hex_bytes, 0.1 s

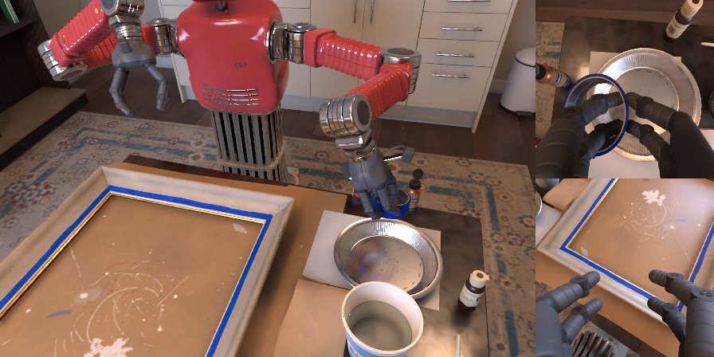R -315 431 790, 11 85 -52, -98 0 -21, 55, tips 18 -36 147, 18 35 146, -18 35 147, -18 -36 146. L 208 589 581, 40 91 -12, -30 0 -96, 0, tips 19 7 145, 18 -9 146, -18 -8 146, -18 7 145. Camera 714, -5 64 76, 100 7 0

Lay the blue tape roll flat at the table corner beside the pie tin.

8008008008008008008F380080080080080080080080080080080080091A7B88838547FE744FFF800800800800800800800800800800800800
